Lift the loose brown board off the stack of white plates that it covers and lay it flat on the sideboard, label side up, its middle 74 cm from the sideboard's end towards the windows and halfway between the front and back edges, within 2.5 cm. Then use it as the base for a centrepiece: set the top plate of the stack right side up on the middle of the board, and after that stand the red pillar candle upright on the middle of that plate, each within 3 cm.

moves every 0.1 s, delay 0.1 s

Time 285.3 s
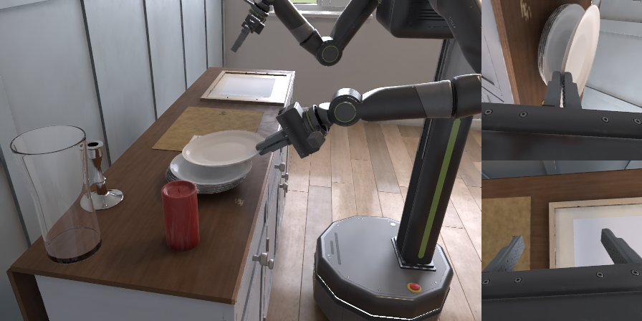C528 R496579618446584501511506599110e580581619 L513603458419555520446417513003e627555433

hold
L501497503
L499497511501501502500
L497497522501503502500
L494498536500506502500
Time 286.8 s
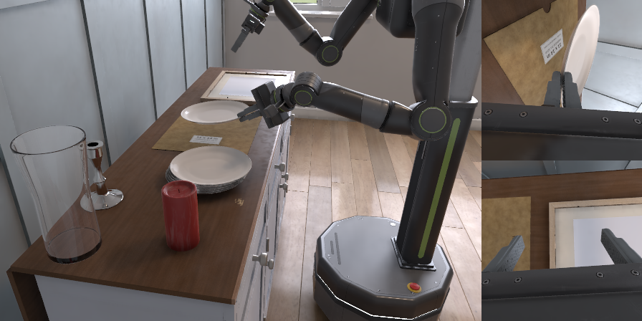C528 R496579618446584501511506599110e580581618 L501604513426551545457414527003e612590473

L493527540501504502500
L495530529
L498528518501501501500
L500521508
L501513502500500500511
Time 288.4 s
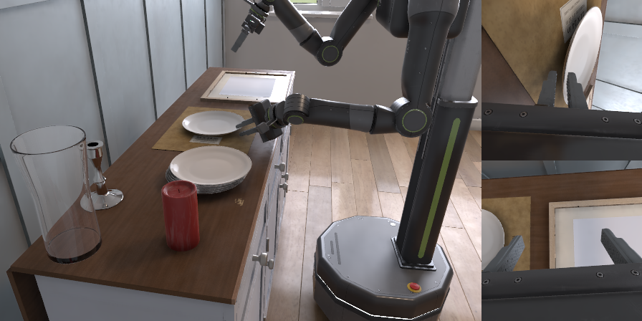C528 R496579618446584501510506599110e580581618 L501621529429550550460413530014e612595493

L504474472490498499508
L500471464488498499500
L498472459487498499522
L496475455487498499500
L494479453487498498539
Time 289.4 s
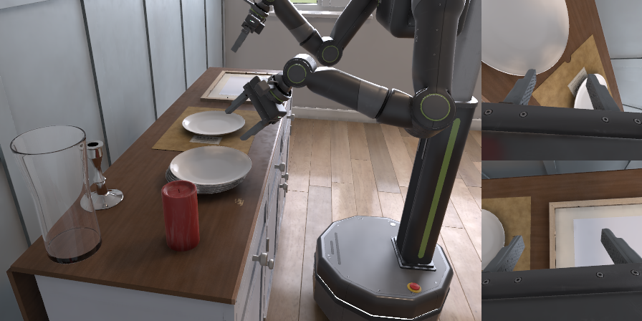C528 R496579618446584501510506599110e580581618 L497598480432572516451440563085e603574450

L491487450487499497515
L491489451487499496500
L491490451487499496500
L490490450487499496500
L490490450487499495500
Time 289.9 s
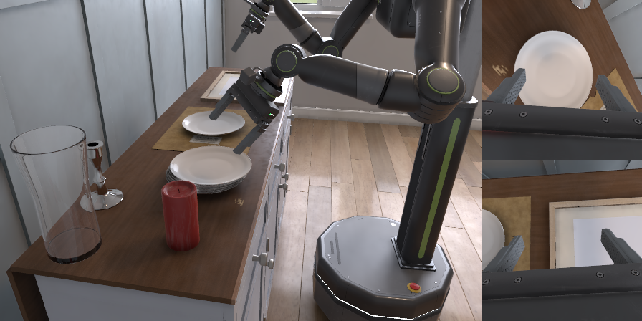C528 R496579618446584501510506599110e580581618 L492593455437578499447459574100e598562439

L489491450488500495500
L489493450488500495500
L489495450487499495500
L488497451487500494500
L487501454488500494500
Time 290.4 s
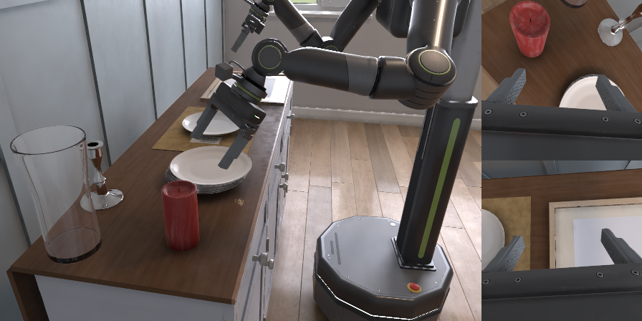C528 R496579618446584501510506599110e580582619 L485590426446582480444483581100e589553435

L487504460489500495500
L490504471492500496500
L494503481495499497500
L498501491497499499500
hold
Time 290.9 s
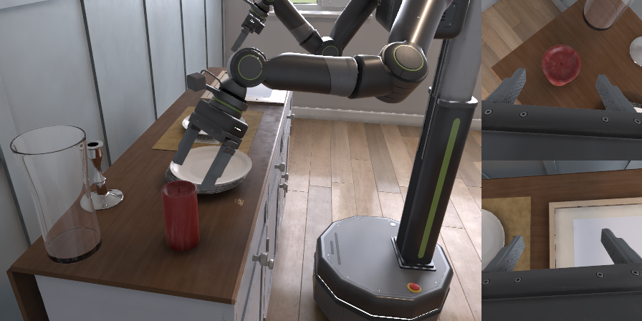C528 R496579618446584501510506599110e581582619 L479592408453582468443500582100e577551440

hold
hold
L498505499
L495513497
L492519495
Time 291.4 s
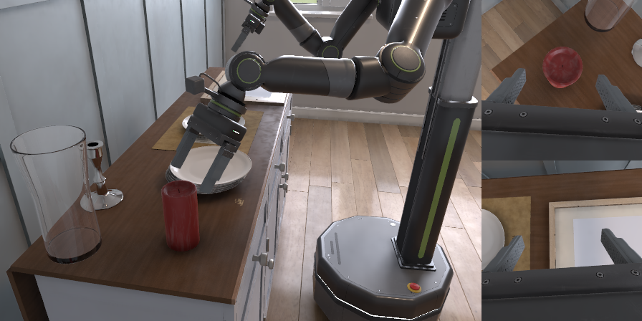C528 R496579618446584501511506599110e581582619 L478595407453582467443500582100e576553442

L489522493
L489524492
L490523493
L492518495
L495511497
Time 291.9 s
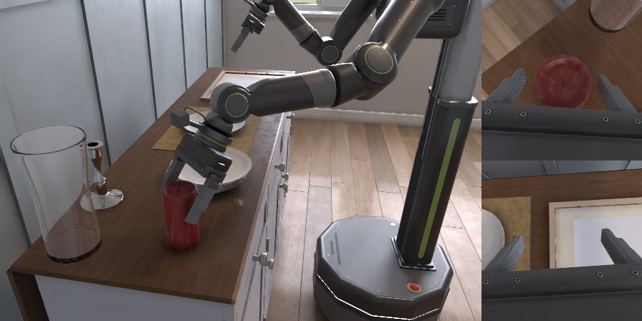C528 R496579618446584501510506599110e581582619 L472607403453582468443500582100e567553448

L499505499
hold
hold
hold
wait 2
L502497502
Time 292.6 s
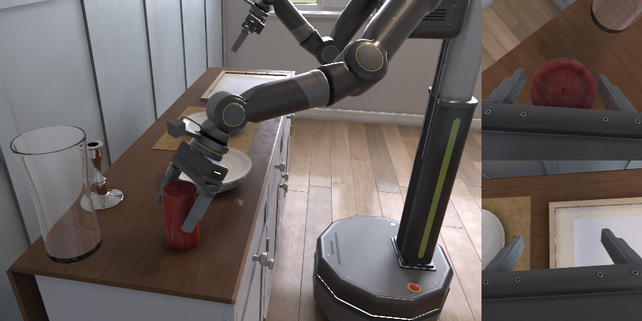C528 R496579618446584501510506599110e581582619 L471610402453582467443500582100e563552451

hold
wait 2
L502498501500500500460
L502498501500500500460
L502498501500500500460
hold
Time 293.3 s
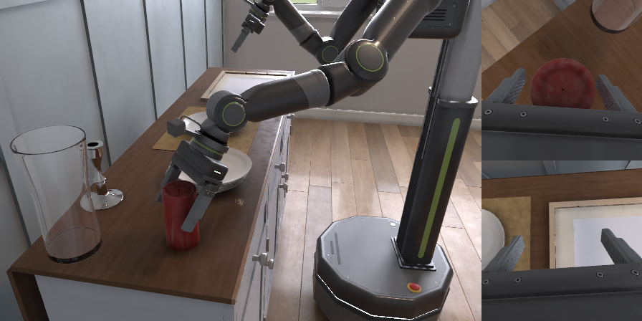C528 R496579618446584501510506599110e581582619 L471610403453582467443500582088e563552451

L502497501499500501460
L502497502499500501460
L502498501500500500490
L502498501500500500490
L502498502500500500490
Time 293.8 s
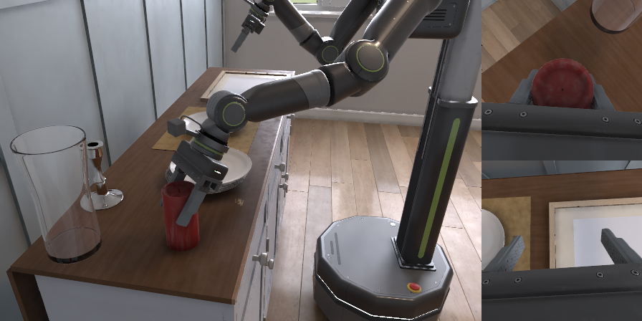C528 R496579618446584501510506599110e581582619 L471609402453582467443500582059e563552451

L502498502500500500490
L502493502500500500490
L502483502500500500490
L502474501
L502472501
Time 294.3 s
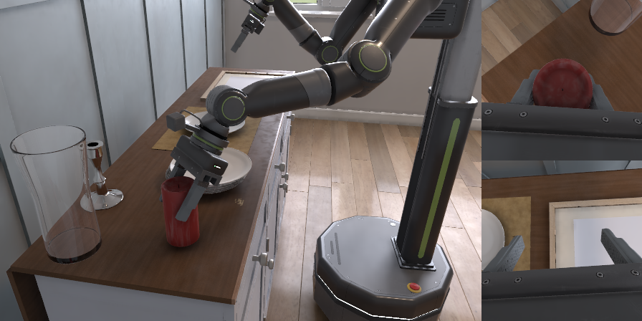C528 R496579617446584501510506599110e581582619 L471604403453582467443500582059e565552449

L502479501
L502489502
hold
hold
hold
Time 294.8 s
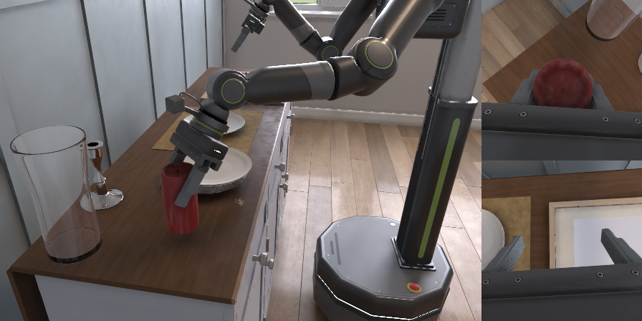C528 R496579618446584501511506599110e581582619 L471599403453582467443500582059e566551447

hold
hold
L502492510500503499500
L502487521500506498500
L503481533500510497500
L504478543501513496500
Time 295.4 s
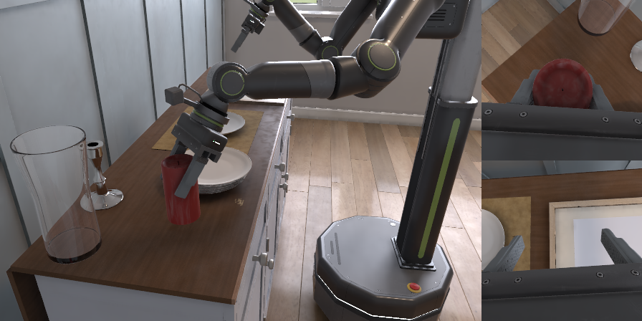C528 R496579617446584501510506599110e581582619 L471596409453583470448501585059e567551446

L504478550501515496500
L503481555501516497500
L503486557501517498500
L503490557501517499500
L503494558501516499500
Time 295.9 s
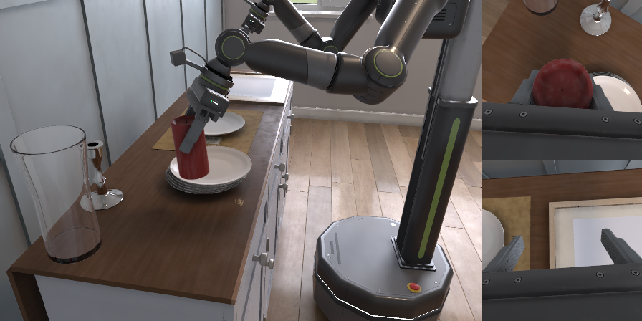C528 R496579618446584501511506599110e581582619 L472587437451586485475502597059e571555446

L503497558501516499500
L503499558501517500500
L503499559501517501500
L503499558501517500500
L503499557501517500500
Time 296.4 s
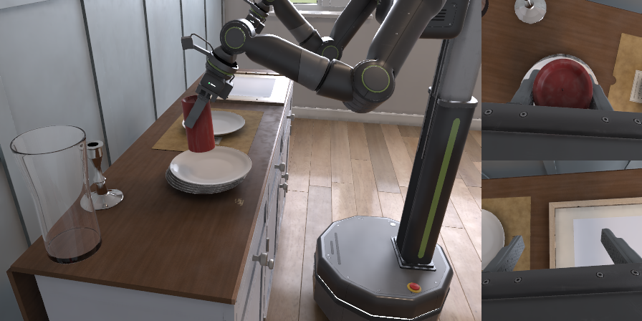C528 R496579618446584501511506599110e581582618 L473587468449586502506501600059e570563455

L504499558501517500500
L504498558501517500500
L504498557502517500500
L505499556501517501500
L505499557501517501500
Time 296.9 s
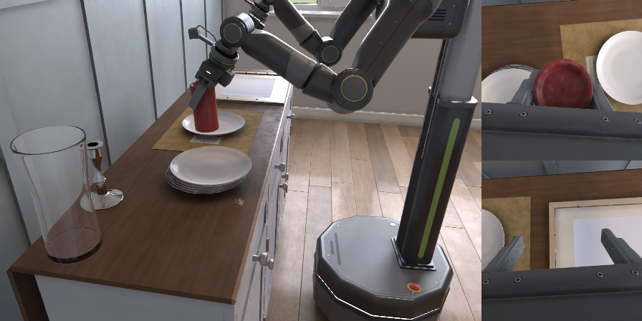C528 R496579618446584501511506599110e581582618 L474588499453586520538499592059e565571471

L505499557501517500500
L505499557501517500500
L505499556501516500500
L505501555501517500500
L505506553501517501500
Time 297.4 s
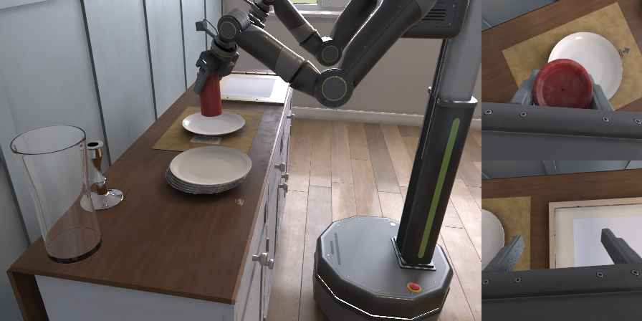C528 R496579618446584501511506599110e581582618 L476589533463585536568499573059e560576497

L505517544502518502500
L505527533503517503500
L503531518503514503500
L503530507502510503500
L502522501501505502500
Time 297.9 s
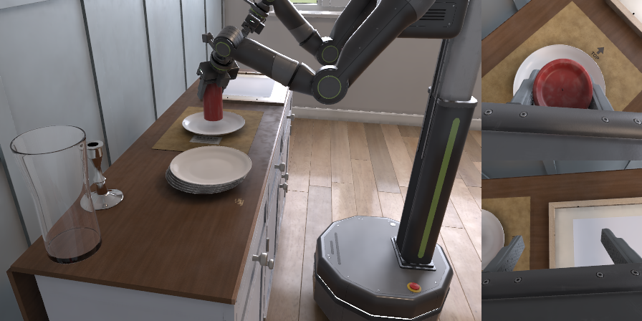C528 R496579618446584501510506599110e581582618 L477603549471582549586500550059e562579506

L502513499
L502505499
hold
hold
hold
L501500499500500500534
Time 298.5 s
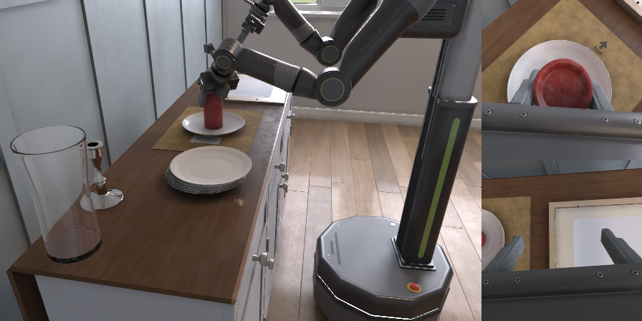C528 R496579618446584501510506599110e581582618 L477607549471582550587500550059e563579506

hold
L501500500
hold
L501500500
hold
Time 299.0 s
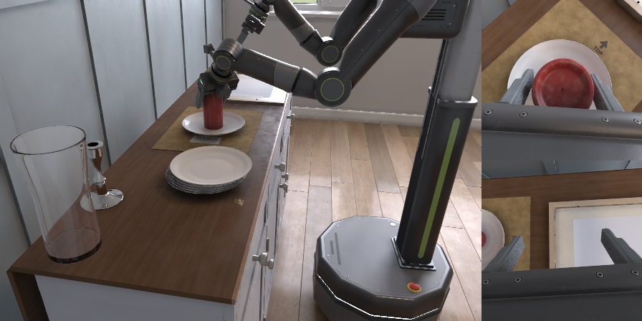C528 R496579618446584501510506599110e581582618 L477607549471582550587500550085e563579506

hold
hold
L503494498
L505487493
L509476486
L512466480
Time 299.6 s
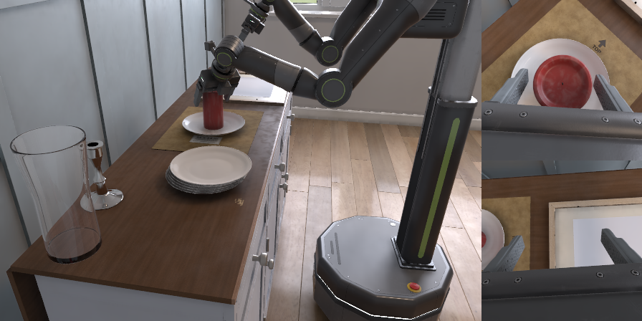C528 R496579618446584501510506599110e581582618 L479602546471582550587500550093e564580503

L514461477
L515460476
L513466480
L509475486
L506484492
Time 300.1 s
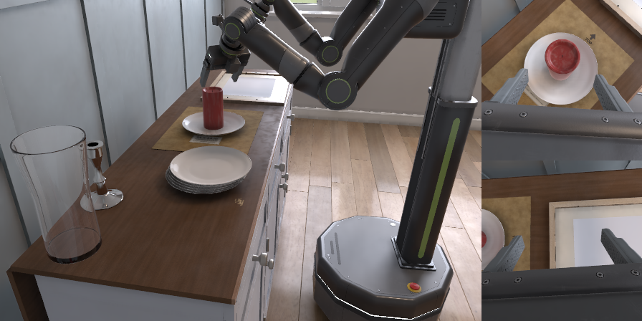C528 R496579618446584501510506599110e581582618 L485584535471582550587501550093e562577491

L503493497
hold
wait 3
L501500500
hold
hold
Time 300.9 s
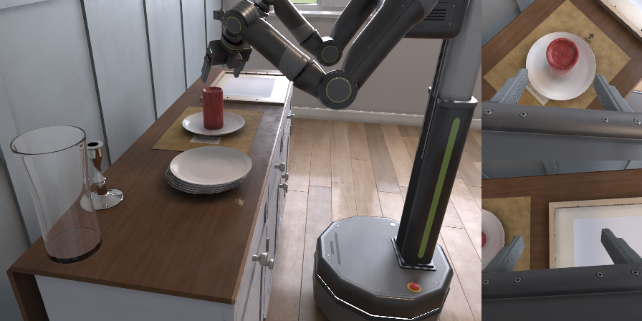C528 R496579618446584501510506599110e581582618 L486582533471582550587500550093e562576488

hold
hold
hold
hold
hold
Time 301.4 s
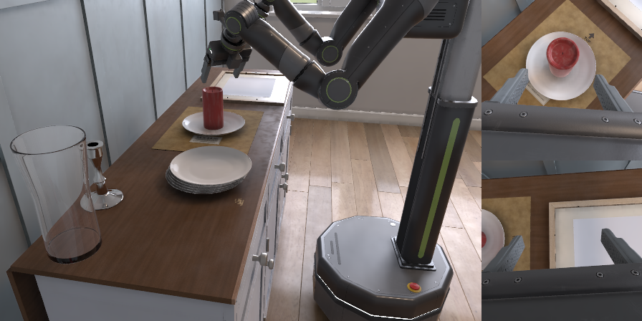C528 R496579618446584501510506599110e581582618 L486582533471582550587500550093e562576488

hold
hold
hold
hold
hold
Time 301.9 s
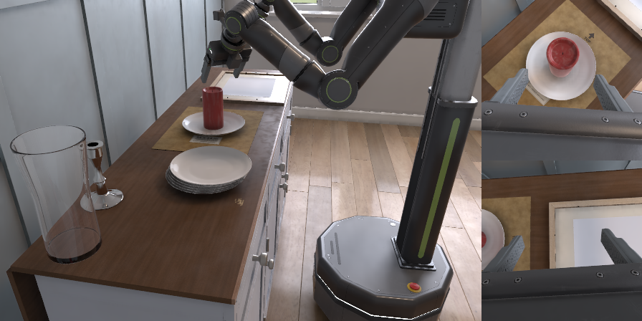C528 R496579618446584501510506599110e581582618 L486582533471582550587500550093e562576488

done
